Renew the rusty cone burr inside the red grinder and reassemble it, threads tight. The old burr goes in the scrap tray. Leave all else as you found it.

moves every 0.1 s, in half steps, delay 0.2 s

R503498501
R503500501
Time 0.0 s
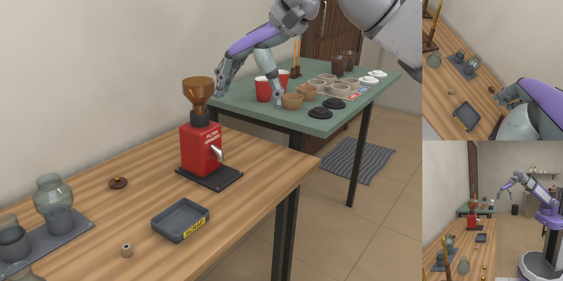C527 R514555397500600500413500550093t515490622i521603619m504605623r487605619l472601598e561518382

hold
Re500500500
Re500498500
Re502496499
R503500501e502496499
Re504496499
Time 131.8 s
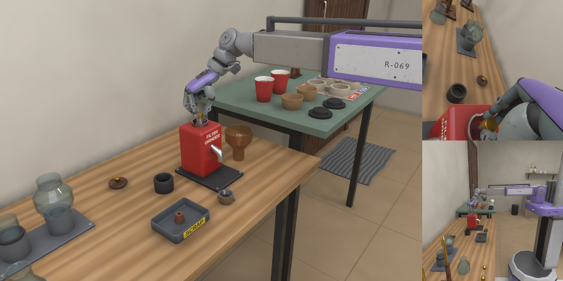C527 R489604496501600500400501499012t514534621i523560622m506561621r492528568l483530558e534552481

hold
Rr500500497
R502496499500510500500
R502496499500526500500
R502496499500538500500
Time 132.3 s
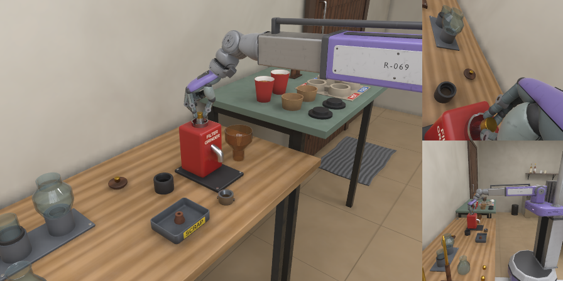C527 R489604496500600500400500506012t515534621i523560622m506561621r492528565l483531557e535552480

R502496499501544502500
R502496499501544502500
R502496499500544500500
R502496499502544499500
R503496501502544499500
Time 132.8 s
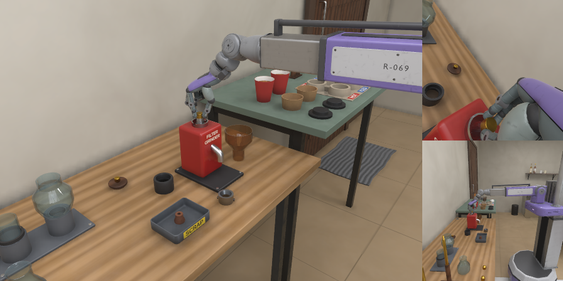C527 R488604496500600500408500539012t513534621i523560622m506561621r492528564l483531557e534552471

R503498501500544500500t508526487m499487494
R503498501500544500500
R503498501500544500500
R502498499500544500500t511526487
R503496501500540500500
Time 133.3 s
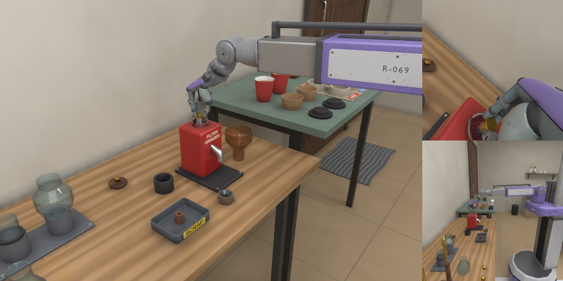C527 R488604496500600500429500570012t511534621i523560622m506562622r492528564l483531557e530552463

R503496501502528499500
R504498501500520500500
R504498501500516500500t513527487
R502498499500516500500
R502496499500516500500i497484495
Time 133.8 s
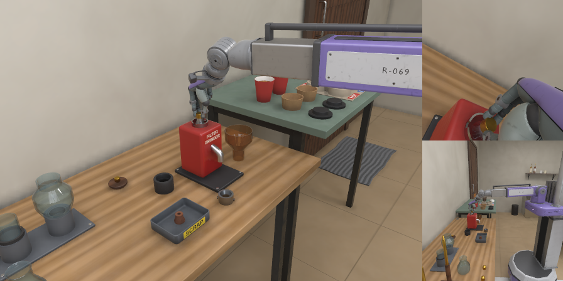C527 R488604496500600500449500586012t511534621i524560622m506562622r492528564l483531557e526552459

R502496499500516500500
R502496499500514500500
R503496501500514500500t506526488
R503496501500514500500
R504496501500516500500
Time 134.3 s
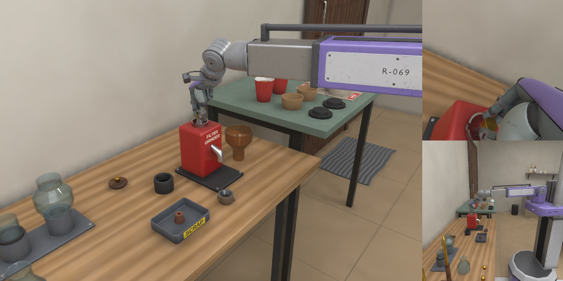C527 R488604496500600500461500592011t517534621i524560622m506561621r492528564l483531557e524553457

R504496501500516500500
R504496501500516500500
R504496501500516500500
R503498501500496500500
hold
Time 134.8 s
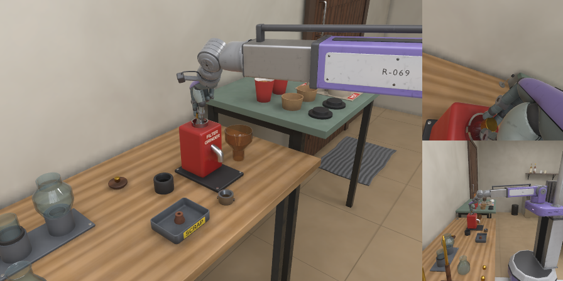C527 R488604496500600500472500596011t515534621i524559622m506561622r492528564l483531557e521552456

hold
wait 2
R504496501t505515494i498492498m500493497r500500499
R504496501498498501500t500501500i500499500m500499500r500500499
Rt500499500i500501500m500501500r499500500
Rr499500500
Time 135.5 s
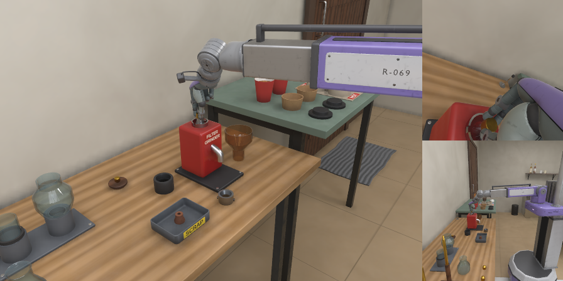C527 R488604496500600500469500595012t515533621i524559622m506562622r492528564l483531557e522552457

Rt500500499i499501500m500501499r500500499
Rm500501500r500500499
Rt500496499i500504500m500505500
R502496499t500497500i500505500m500504501r500500503l500499504
R502484499t500495501i500508500m500506501r500501505l500499505
R502468499t500493501i500508500m500508501r500501505l500501509
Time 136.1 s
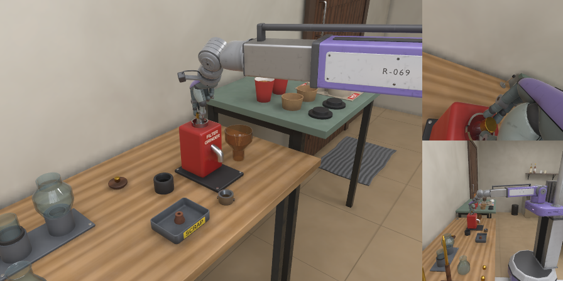C527 R488604496500600500469500595022t515529621i524565623m506567622r492528566l483531558e522552457

R504454494t500491500i500509499m500511500
R508448487502502499500t500490500i500509499m501512500r500501503l500501504
R517462466502504499500t500490500i500509499m501510500r499501503l500501502
R528482443500508500500r499501503l500501502
R539502420500510500500m500501500r500501503l500501502
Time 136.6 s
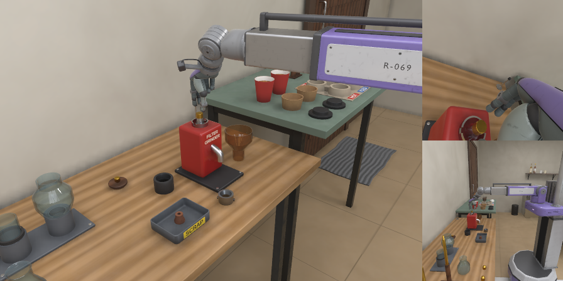C527 R490594493500600500470500595049t515516622i524579623m506582623r492530573l482531566e523544454

R544512405500512500500r500501503l500501502
R546526404500514500500m500498500r500501503l500501502
R543540408498514501500l500500503
R539558415498514501500
R535572426499514498500
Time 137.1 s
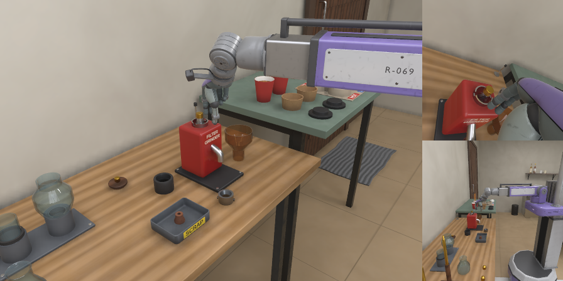C527 R500599470499600501480499598054t515513622i524582623m507583623r491531578l482533569e532548433

R528586441499514498500
R522594456498514501500
R515600471498514501500
R510604479499514498500
R505602490499514498500
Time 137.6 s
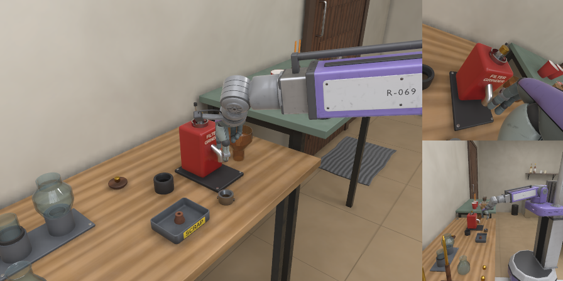C527 R506621456499600501492499600054t515513622i524582623m507582623r491532578l482532570e535566420

R503596497498512501500
R503576501
R503554501500502500500
R502528499
hold
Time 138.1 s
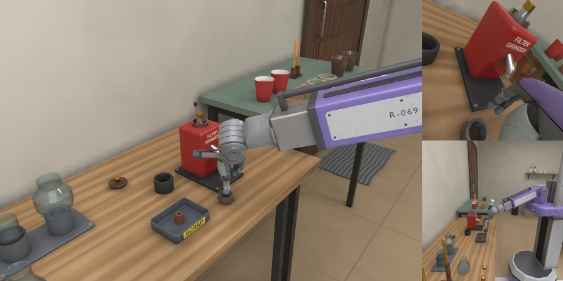C527 R506643455500600500500500600054t515513622i524582623m507582623r491532578l482532570e533584419

hold
hold
R503500501
R502504499
R500508500
R500510500
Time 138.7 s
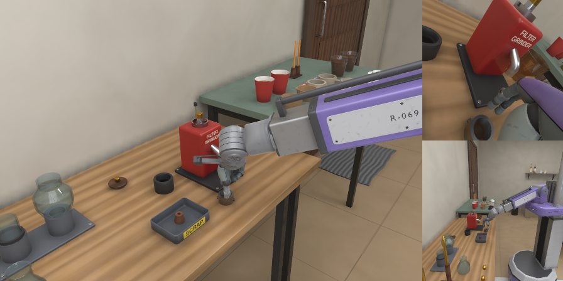C527 R507645455500600501500499600054t515513622i524582623m507582623r491532578l482532570e533586419

R503510501
R503510501
R501510502
R500510500
R502508499t500502500i500497500m500497500
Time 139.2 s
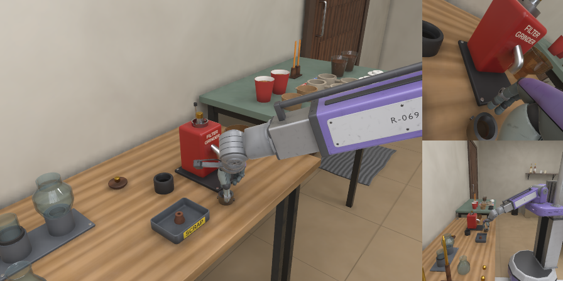C527 R506648455500600501500499600054t515513622i524582623m507582623r491532578l482532570e532588419

R502504499t500505500i500493500m500494500
Rt500509500i500490500m500491500
R503500501498498501500t500510500i500495500m500495500
Ri500495500m500495500
R503498501500500500500t501497500i500498500m500499500
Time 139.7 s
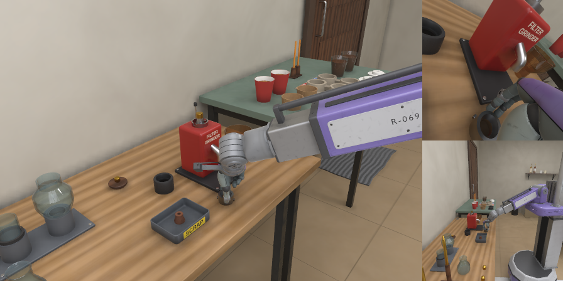C527 R506649455500600500500500600040t515519622i524574623m507575623r491532578l482532570e532589419

Rt501504498i499494499m500495498r500499497l501500498
Rt501512497i499491499m499493498r500499496l502499496
Rt501516496m499493498r500499496
Rt501518496i499489499m500491499r500499496l502499496
R501482502500498500500t501518496i499489498m500491498r500499496l501499496
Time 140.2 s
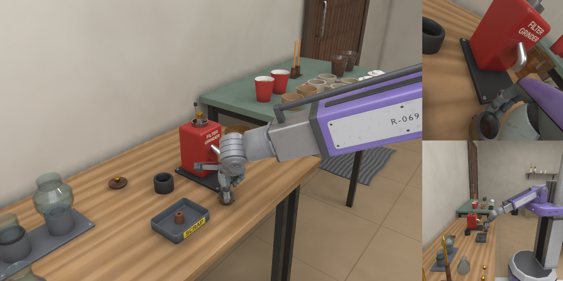C527 R506649455500600500500500600038t515519622i524572623m506572622r492531575l483531567e532589419

R501462502500496500500t501518496i499489498r500499496l501499496
R502434499500488500500r500499496l501499496
R502412499500476500500t502519495r500499496l501500497
R501400502500466500500r500499496l500500498
R499398504500462500500r500499496l500500498
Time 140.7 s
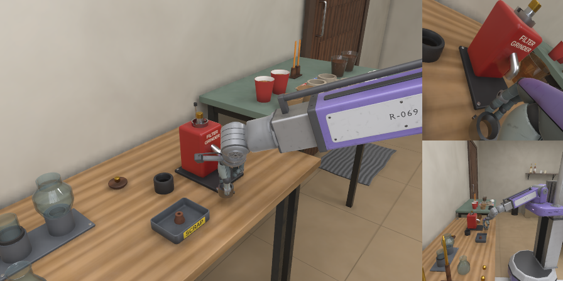C527 R506638455500600500491500600037t515519622i524571623m506571623r492529570l484530560e535579419

R498400511500460500500
R495404517500460500500r500500496l500501499
R491406527499458503500
R487410535499458503500
R481416547501460502500
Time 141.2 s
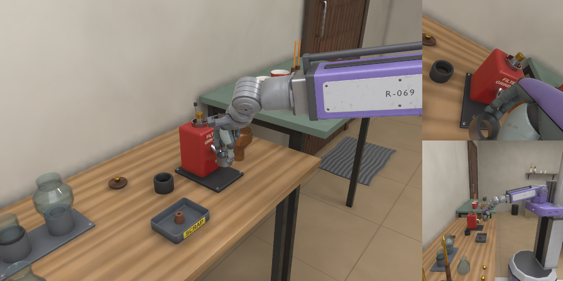C527 R505613458500600500458500591037t515519622i524571623m506571623r492528566l483531557e543559424

R476426558500460500500r500500497l501500500
R471438568500460500500
R468450576500460500500
R466462583501458502500
R464472588501458502500
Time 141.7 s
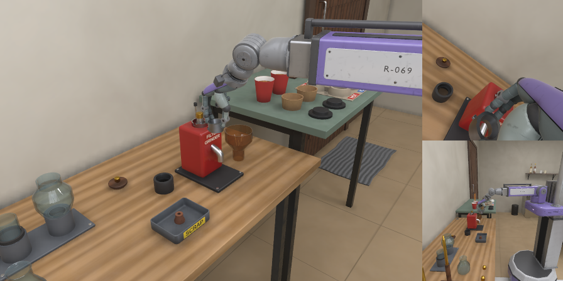C527 R498596472501600499429501571037t515519622i524571623m506571623r492528564l483531556e542546442

R464482588501460502500
R465490585503462501500
R471510568503470501500
R482530545500480500500
R493538522500488500500
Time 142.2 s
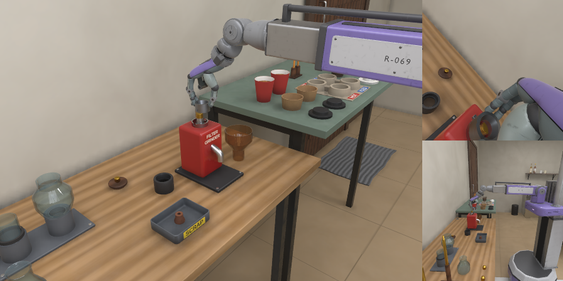C527 R489593493500600500410500544037t515519622i524571623m506571623r492528564l483531556e535543468

R499536509
R503522501
R504508499
hold
R502498499
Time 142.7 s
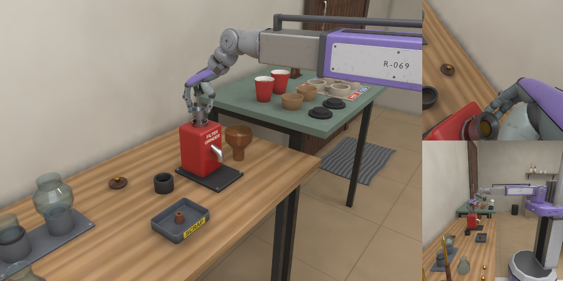C527 R488601496500600500408500539037t515519622i524571623m506571623r492528564l483531556e534549472

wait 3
R502498499500504500500
R502498499500510500500
R502502499500510500500
R502506499
R503508501
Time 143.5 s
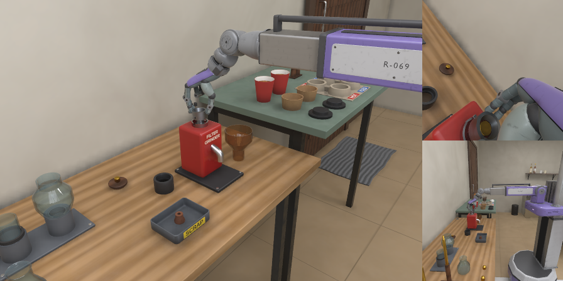C527 R488601496500600500410500543037t515519622i524571623m506571623r492528564l483531556e534550471

R503508501
R502508499
R502508499
R502508499
R502508499
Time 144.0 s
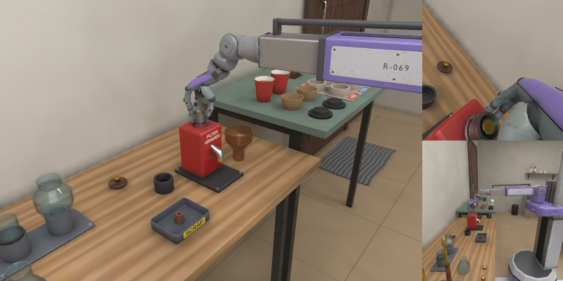C527 R488604496500600500410500544037t515519622i524571623m506571623r492528564l483531556e534552471

R502508499
R502508499
R503508501i498489498
R503508501
Rt501518496m501492498
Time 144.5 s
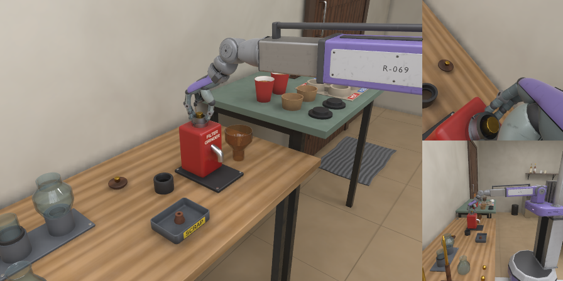C527 R488606496500600500410500544037t515519622i524571623m506571623r492528564l483531556e533555471

R502496499
hold
hold
hold
hold
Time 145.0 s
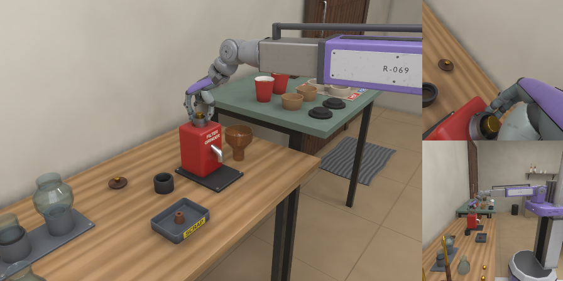C527 R488606496500600500410500544037t514519622i524571623m507571623r492528564l483531556e534554471

hold
Rt501512498i499493499m500495499r500500499
R502498499500498500500t500502500i500499500m500499500r500500499
Rt500499500i500501500m500501500r499500500l499500500
Rr499500500l499500500
Ri500501500m500501500r500500499l501500500
Rt500499500i500501500m500501500r501500500l501500500
Rt500496500i500504500m500504500
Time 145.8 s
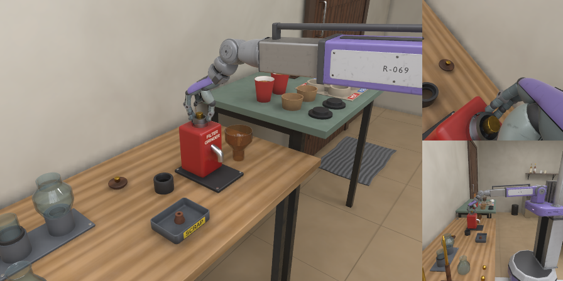C527 R488606496500600500410500543041t514517622i524573623m507573623r492528564l483531556e534554471

R502496499t500499500i500503500m500502500r500500503l500499504
R502482499t500498500i499505500m500505500l500499505
R502466499t501496500i499507500m499507500r499502506l500500507
R497448497t501492500i500510500m499509500r499501506
R490438491500502500500t500490500i500510500m499510500l500502509
R471450474501504502500t500493500i500508500m500508500r500501503
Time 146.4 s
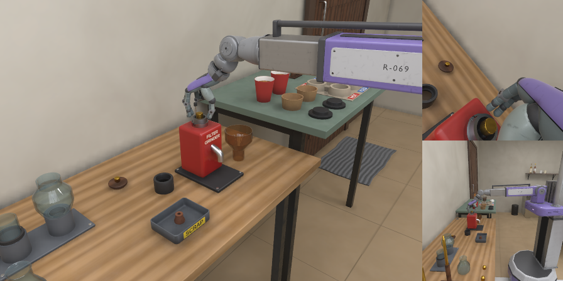C527 R488602496500600500410500543054t515512622i524581623m507581623r492529570l483530562e533550471

R452476456500508500500t500498500r500501503
R434504441500510500500r500501503
R424522432500512500500r499501502l500501502
R426542431500512500500
R433560437499512503500
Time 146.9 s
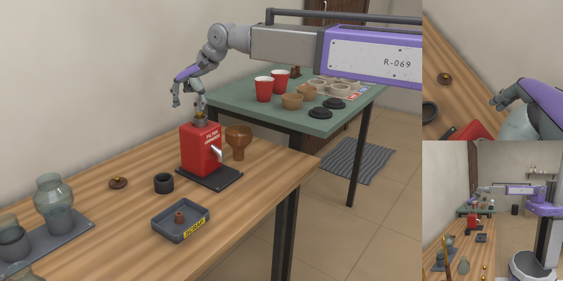C527 R477596487500600500412500548070t515505622i524590623m506590623r492531577l482531569e522546460

R446578451499512503500
R456592461501512502500
R471602472500512500500
R482606481500512500500
R492606490500512500500
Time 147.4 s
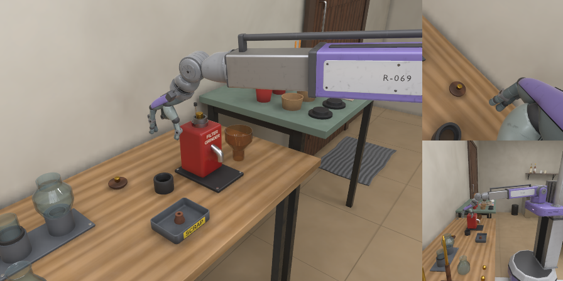C527 R462614474500600500418500557070t515505622i524590623m506590623r491531578l482532570e508564449

R496598495500510500500
R499576498
R502554499
R504528501
hold
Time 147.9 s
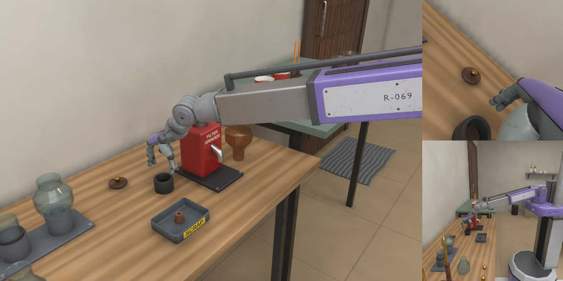C527 R459638472500600500423500564070t515505622i524590623m506590623r491531578l482532570e505583446

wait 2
R502498499
hold
R502502499
R502506499
R502508499
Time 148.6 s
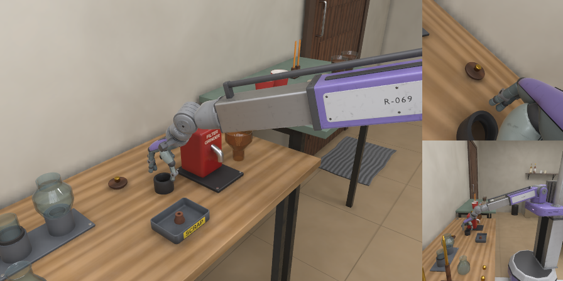C527 R460641471500600500423500564070t515505622i524590623m506590623r491531578l482532570e505584446

R502510499
R502510499
R502510499
R503510501501500502500
R503510501
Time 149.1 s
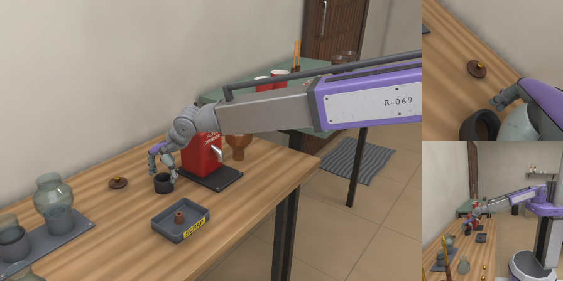C527 R460644471500600500423500564070t515505622i524590623m506590623r491531578l482532570e505587446

R503510501
R502510499
R502510499
R502510499t500501500
R503508501t500504500i500497500m500496500
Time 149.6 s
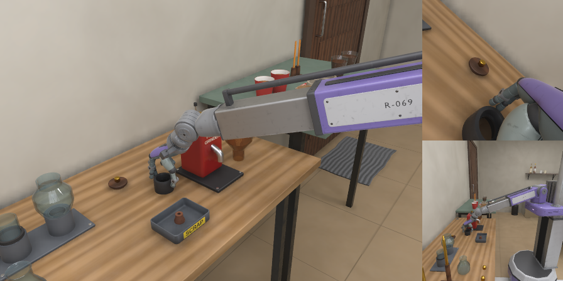C527 R460647471500600500423500564070t515505622i524590623m506590623r491531578l482532570e505590446

Rt500508500i500493500m500493500
Rt500510500i500491500m500490500
Rt500509500i500494500m500494500
Rt500501500i500494500m500500499
Ri500496500m500497499
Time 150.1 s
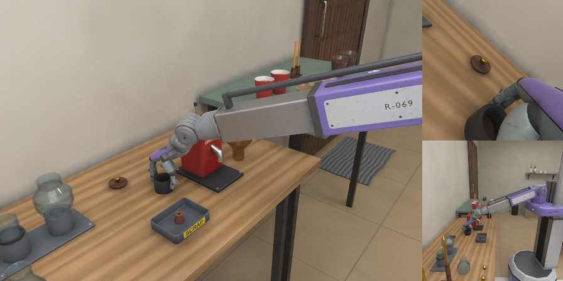C527 R460649471500600500423500564056t515512622i524583623m506583623r491531578l482532570e505591446

Rt501508499i499493500m500492499r500499496l501500497
Rt501518497i499491500m500489498l502499496
Rt501519497m500491499r500499496
R502492499500498500500t501521496i499488499m500488498r500499496l502500496
R502476499r500499496l501500496
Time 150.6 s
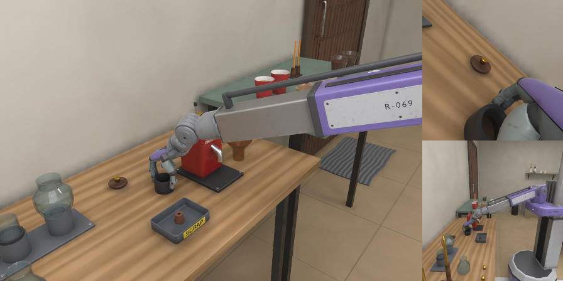C527 R460649471500600500423500564053t515512622i524580623m506581623r491531575l483531566e505591446

R502456499500494500500r500499496l501499496
R503436501500482500500r500499496l501500496
R503424501500470500500r500499496l501500496
R503424501500464500500r500499496
R503428501498462501500r500500496l500500498
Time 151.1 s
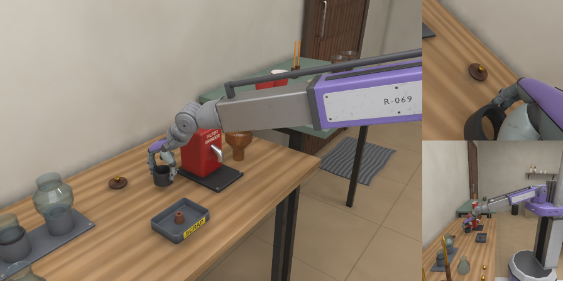C527 R460637471500600500416500554052t515512622i524579623m506580623r492529569l483531559e507581448

R503430503498462501500r500500496
R505430502500462500500
R506432506500462500500
R509432507500460500500t502520496r500500497
R514434510498462501500
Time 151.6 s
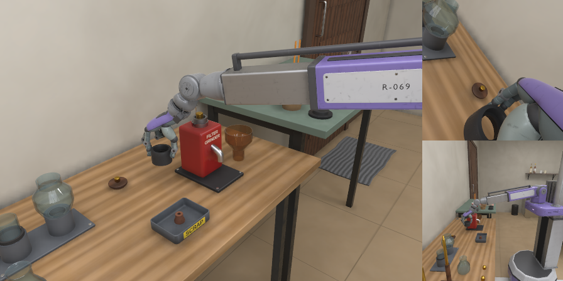C527 R460620472500600500403500524052t515512622i524579623m506580623r492528566l483531557e510566456

R518434515498462501500
R521436518500462500500
R526440520500462500500
R530444523500462500500
R536450529498462501500
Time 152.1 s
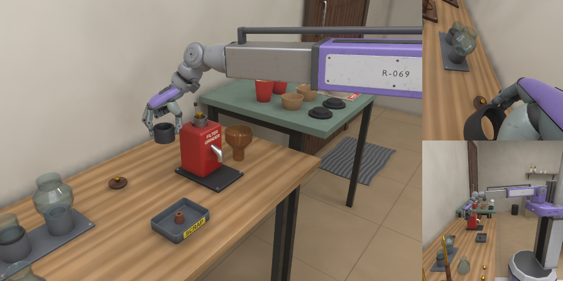C527 R464604475500600500400500490052t516512622i524579623m506580623r492528564l483531557e513553467

R539454532498462501500
R543460536500462500500
R546468539500462500500
R549476540499462498500
R552480543499462498500
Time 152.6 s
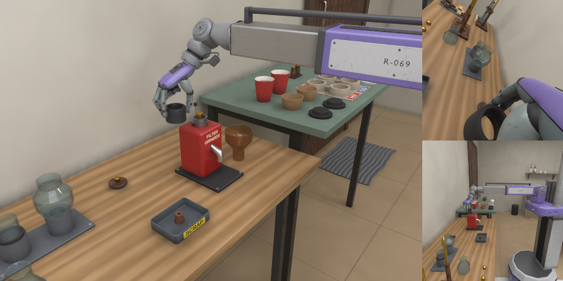C527 R474594483499600500409499458052t516512622i524579623m506580623r492528564l483531557e517544482

R552486543499462498500
R551492541500462500500t500520496m500489498l501500500
R548504538500466500500
R535526526499474498500
R521542516499484498500
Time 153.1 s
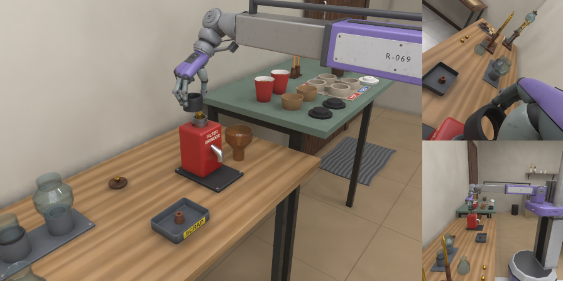C527 R486592493499600500427499431053t515512622i524579623m506580623r492528564l483531556e522542497

R508544505499492498500
R503534501
R502516499
hold
hold
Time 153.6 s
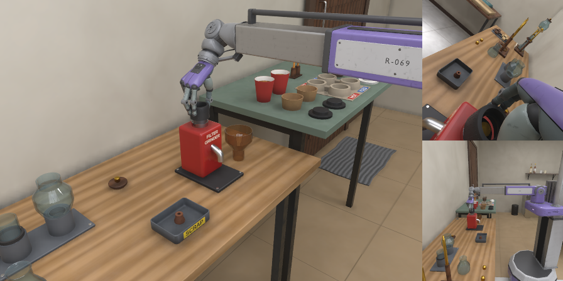C527 R488600496500600499433500426052t515512622i524579623m506580623r492528564l483531556e522550501

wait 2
R502498499
R500502500501488502500
R502504499501474502500
R502506499500464500500
R502506499500460500500
R500508500500460500500
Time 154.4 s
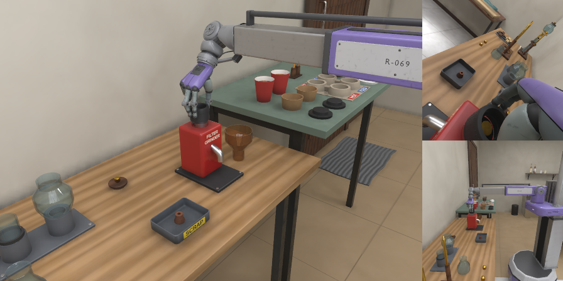C527 R489601496500600500442499419052t515512622i524579623m506580623r492528564l483531556e519551503

R502508499500460500500
R502506499500460500500
R502506499500460500500
R502506499500460500500
R502506499500462500500
